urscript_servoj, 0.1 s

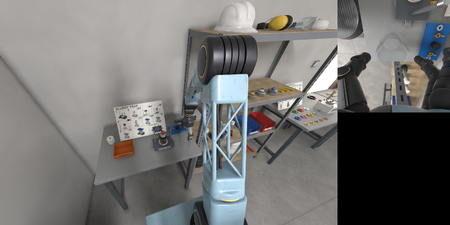R joints 11 24 -3 118 2 36 -16, 614 -135 956, 3 -1 -100, 100 0 3, 107, tips 0 -69 176, 30 115 164, 0 62 178, -30 115 165. Torso joints 492. Camera 23 179 1656, 76 -22 -61, -28 -96 0
servoj([0.1900, 0.4208, -0.0578, 2.0605, 0.0405, 0.6263, -0.2765])
rq_move(76)
set_thumb([0.000, -0.069, 0.176])
set_index([0.030, 0.115, 0.164])
set_middle([0.000, 0.062, 0.178])
set_ring([-0.030, 0.115, 0.165])
set_torso([0.492])

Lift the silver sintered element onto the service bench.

servoj([0.1896, 0.4199, -0.0582, 2.0586, 0.0401, 0.6326, -0.2758])
rq_move(71)
set_thumb([0.000, -0.070, 0.176])
set_index([0.030, 0.123, 0.158])
set_middle([0.000, 0.063, 0.178])
set_ring([-0.030, 0.124, 0.158])
